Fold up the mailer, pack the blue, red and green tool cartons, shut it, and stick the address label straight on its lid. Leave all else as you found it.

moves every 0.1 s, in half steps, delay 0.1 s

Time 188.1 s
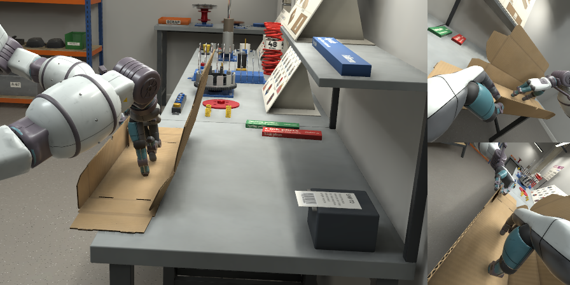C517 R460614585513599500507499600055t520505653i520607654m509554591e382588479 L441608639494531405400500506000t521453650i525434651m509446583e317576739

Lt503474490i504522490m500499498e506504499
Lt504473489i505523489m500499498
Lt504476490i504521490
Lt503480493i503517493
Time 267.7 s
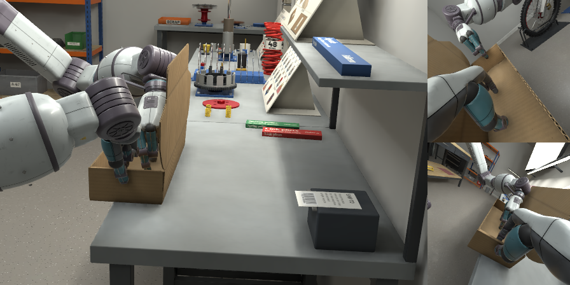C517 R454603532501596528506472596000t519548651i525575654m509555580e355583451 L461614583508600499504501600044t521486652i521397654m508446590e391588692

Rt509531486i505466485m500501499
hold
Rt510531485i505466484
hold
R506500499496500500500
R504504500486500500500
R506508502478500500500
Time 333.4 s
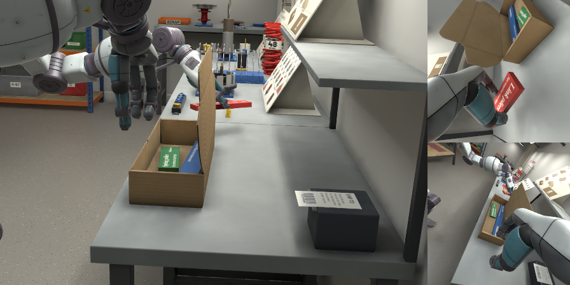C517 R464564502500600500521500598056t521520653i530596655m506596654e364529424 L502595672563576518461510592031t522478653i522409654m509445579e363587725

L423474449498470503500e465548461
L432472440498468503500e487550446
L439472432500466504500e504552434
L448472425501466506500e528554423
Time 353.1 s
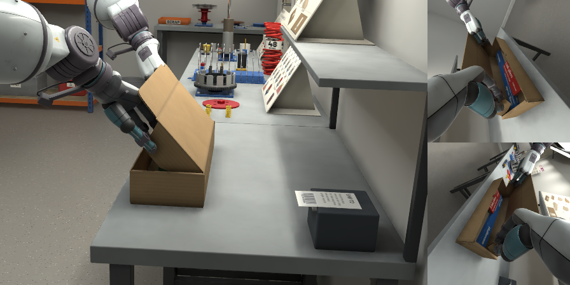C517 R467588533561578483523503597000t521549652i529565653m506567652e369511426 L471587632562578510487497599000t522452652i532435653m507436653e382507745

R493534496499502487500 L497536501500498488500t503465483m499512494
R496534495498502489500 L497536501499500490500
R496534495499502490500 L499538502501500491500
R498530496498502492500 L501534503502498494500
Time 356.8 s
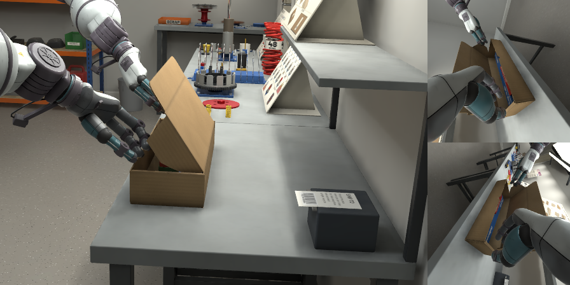C517 R458590529569570482524501597031t521533653i529584655m506584654e358518422 L463589636571569511486499599029t522467654i530417655m506417655e371516750

R497482401502502520500t500499500i500501500m500501500 L507484597502498520500t500501500i500499500m500499500
R500482410504504519500t500496500i500504500m500504500 L517486596502498520500t500504500i500496500m500497500
R503480424508508517500t500493500i500507500m500506500 L521486589500500522500t500506500i500494500m500494500
R505476444510514514500t500490500i500510500m500509500 L528486575501502524500t500509500i500491500m500491500
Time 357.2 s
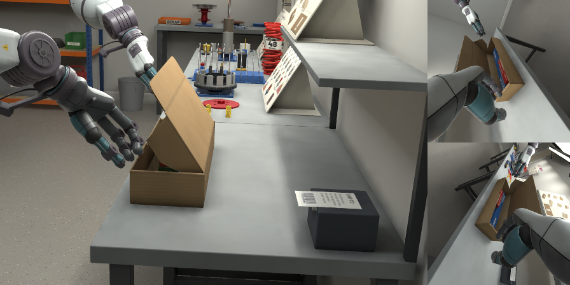C517 R457586510559579483525502597037t521529653i529587655m506587654e343510418 L464586654562578511486497599035t522470653i530414655m506414655e359508755

R508472472515520507500t500489500i500510500m500511500 L542486553499504528500t500511500i500490500m500489500
R509470494518526502500t500489500i500510500m500511500 L555486533497506531500t500511500i500489500m500489500
R511468502519530500500t500489500i500511500m500511500 L564486526496506536500t500511500i500489500m500489500e568500475
R511460505523536501500t500489500i500511500m500511500e497490498 L580482527495508542500t500511500i500489500m500490500
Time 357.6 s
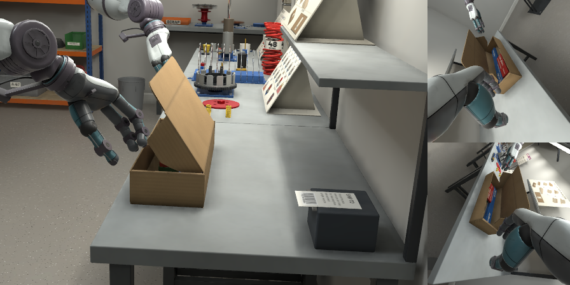C517 R458580505553583483539493592064t521516653i530600655m506601654e337509417 L472583665546589507491496600062t521483654i530401655m506400655e361505754

R512452508529542499500t500489500i500511500m500511500e494494501 L594480527493512548500t500511500i500489500m500490500
R515444510532546499500t501489500i500511500m500511500e498496499 L607480514493512548500t500511500i500489500m500489500
R513448509533548500500t501489500i500510500m500510500 L609492493495508544500t500511500i500490500m500489500
R516446508533548500500t500491500i500508500m500508500 L606508463499504535500t500511500i500490500m500489500
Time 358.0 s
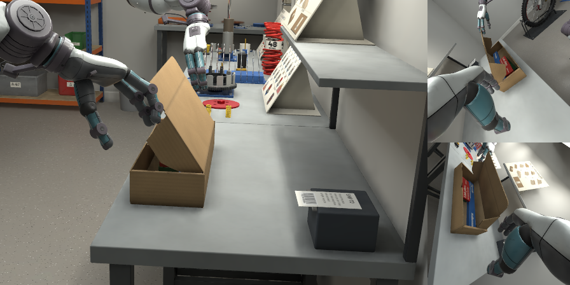C517 R461570506548587485565476572093t521502653i530615655m506615654e337508416 L490580669515599500500500600090t521497654i530386655m506387655e383505744

R515446507532548499500t500495500 L604516441503502525500t500511500i500490500m500489500e628510389
R513444509532548499500 L596524424504500519500t500510499i500490499m500489500e621510380
R511444509532546499500 L585524414504498517500t500508498i500493498m500492499e605514380
R512446510532546499500 L557524403504498512500e578516400
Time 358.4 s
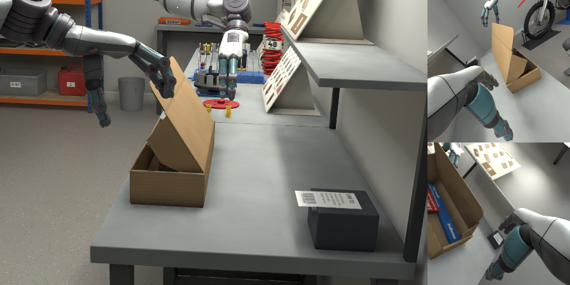C517 R464557509542590491586463534106t521495653i530621655m506621654e341507417 L512584654495600499501501600119t521512652i530371654m506371655e416508715

R514446511532546499500 L528522390e554510426
R520448525526542500500 L504522382503500502500e535504444
R530448543521534501500 L493518377502500501500e528504452
R545456571512520503500 L488520374501500503500e528502449
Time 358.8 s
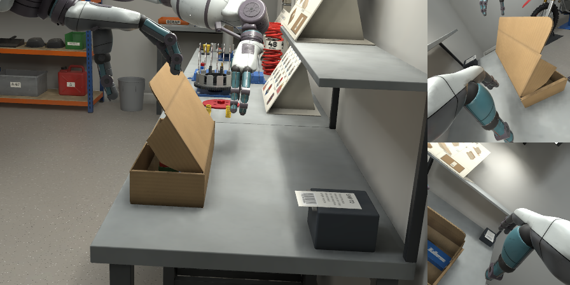C517 R467547512541591497591459502106t521495653i530621655m506621654e348506419 L515587633491600500501500600119t521514652i530375655m506370654e424510703

R556460595 L488520374501500503500e531506444
R563462609500500504500 L490518375501500503500e529506440
R563466614 L487518375e531508437
R555476618499500502500 L487514375499500502500e529508433
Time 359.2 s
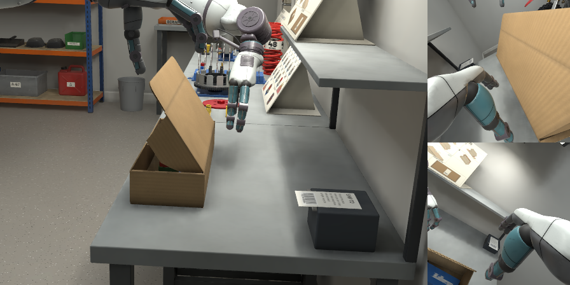C517 R479539532538592498592462495106t521495653i530621655m506621654e374501429 L512591607488599501501499600119t521514652i530375655m506370654e431511691

R547490620 L486516384498500503500e527510432
R542500624 L492510426e517506454
R538508626 L498506473e505504484
R536512630 L502500501e498502503
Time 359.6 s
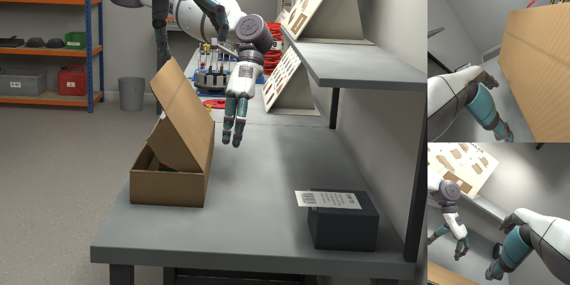C517 R488537557537593498593463495106t521495653i530621655m506621654e399497447 L510594587486599501502499600119t521514652i530375655m506370654e436512678

R534510621 Le501504503
R523506576
R507504526500500500500
hold
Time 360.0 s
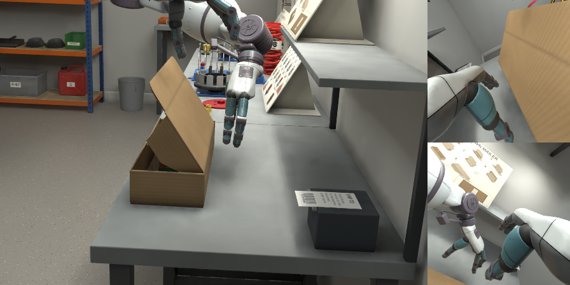C517 R494539578537593497593462495106t521495653i530621655m506621654e416497467 L510594588486599500501500600119t521514652i530375655m506370654e436513678

hold
hold
hold
R503502502 L501502503
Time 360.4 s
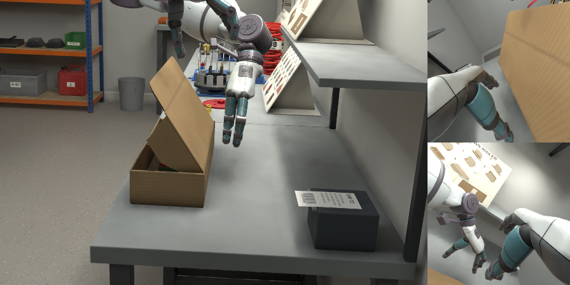C517 R494539577538593498593462495106t521495653i530621655m506621654e416497467 L510593587487599500501500600119t521514652i530375655m506370654e436513678

R502502501 L501504503
hold
R500500500
hold
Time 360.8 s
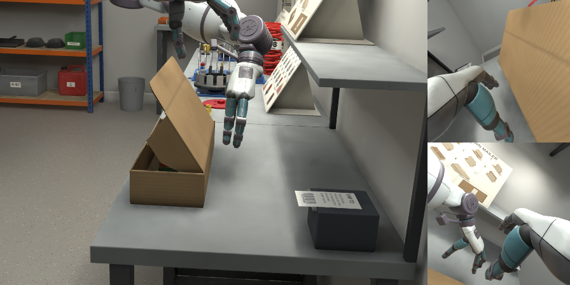C517 R494539577538593498593462495106t521495653i530621655m506621654e417497467 L510594588486599500501500600119t521514652i530375655m506370654e436513679

hold
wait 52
R488530516500498500500 L491524487502498508500
R473560531 L482546477503498514500
R462576530501498506500 L476554475502500515500
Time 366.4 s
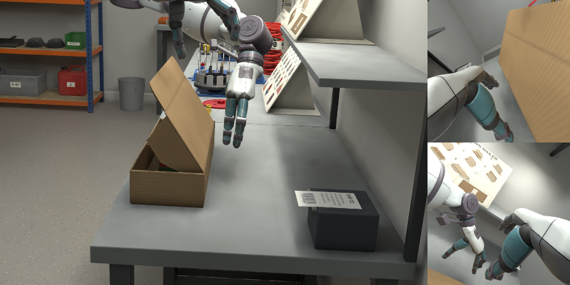C517 R492543579537593498593463496106t521495653i530621655m506621654e418501468 L509597586483599501501499600119t521514651i530375655m506370654e436516675

R456568524502498508500e508532510 L477538483500500514500
R445562515501498513500e502524504 L475524494500498514500
R438560508500500514500e500522500 L473516497500500512500
R440564502499500516500e498528499 L483508501500500507500
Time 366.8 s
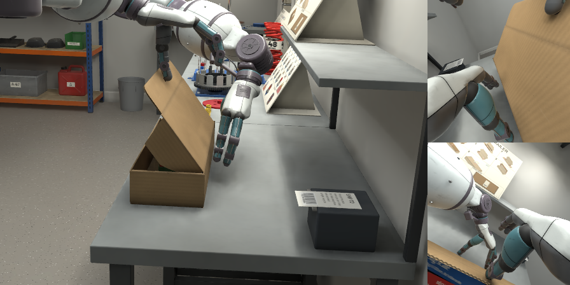C517 R484556583533595499594467497105t521496653i530621655m506621654e419506470 L504604584474596501500499600119t521514651i530375655m506370654e437520673

R448572503501500517500e498534499 L493504500
R458574502501500517500t500497499e498534499 Li500494498
R464572501501500517500t500496499e499532502
R473570502500500514500e499534502 Li500493497
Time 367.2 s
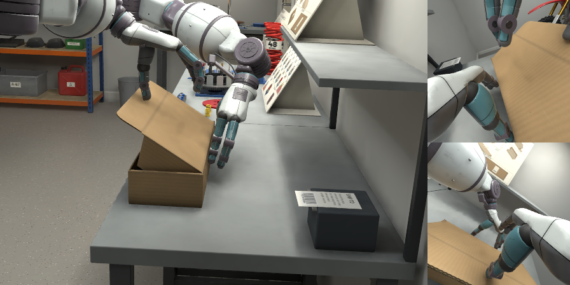C517 R472570584522598500598478496103t521498654i530621655m506621654e418512469 L502605584471596501500499600119t521514651i530374655m506370654e437521673

R480570502500500514500t500495499e500532504
R483568501500500512500e500532504 Li501495498
R483568501500500512500t500496500e500530504 Li501496498
R483570501501500513500t500496500 Li501497499
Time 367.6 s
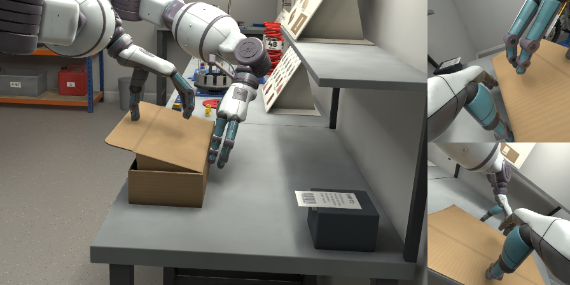C517 R467584584512599500599488496106t521495653i530621655m506621654e418519470 L502605584471596501500499600119t521514651i529372654m506370654e437521673

R486564500501500513500 Li500496499
R488542500t500499500
Rt500501500
Rm500499500 L500500500i501500500
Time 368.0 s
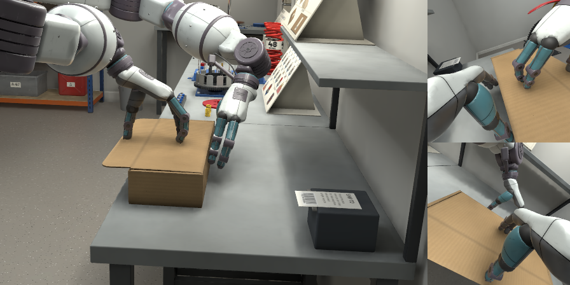C517 R464596584503600500600497496109t521492653i530621655m506621654e418525471 L502605584471596501500499600119t521514652i530369653m506370654e437521673

Rt500507501i500497500m500496500 Li500501500
Rt500513502i500493501m500494500
R503502499500500500500t500515502i500492501m500494501 Li500501500
Rt501511502i500496501m500496501 L501500498
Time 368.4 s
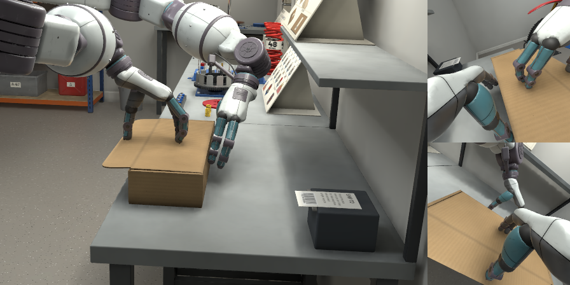C517 R463596584503600500600497496103t521496654i530618655m506620654e418526471 L502605584471596501500499600119t521514651i530370653m506370654e437521673

R503504499t501504501i500500499m500499501 L500500496
Rt501500500i500503499
Rt500498499i500504499m500501500
Rt500497499
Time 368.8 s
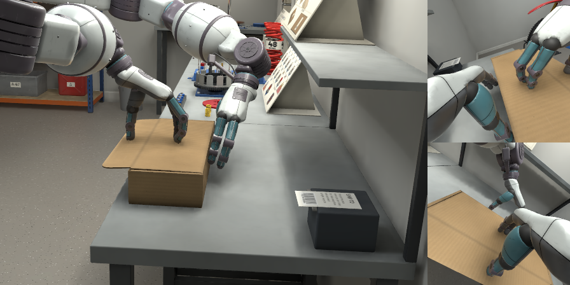C517 R463596584503600500600497496095t521502655i530615655m506618655e418525471 L502605583471596501500499600119t521514651i530370653m506370654e437521673

Ri500503500m500502500
Rt500497500
hold
Rt501497500
Li500502500
Ri500501500 Li500503501
Li500505502
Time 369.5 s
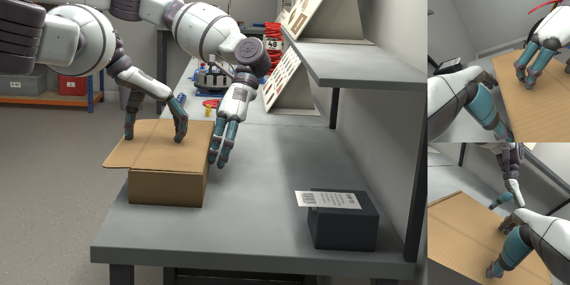C517 R463596584504600500600496496101t521498654i530620655m506618654e418526471 L502605583471596501500499600119t521514651i530372653m506370654e437521673

Li500507502
Rt500500499i500499500
Rt500501500i500498500 Li501505501
Li501504501
